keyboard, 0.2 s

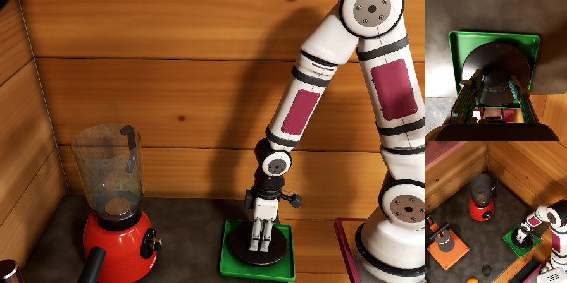R 115 732 699, -6 100 1, 8 0 100, 51. Camera 782, 0 54 84, 100 0 0

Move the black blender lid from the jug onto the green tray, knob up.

> f1 z24
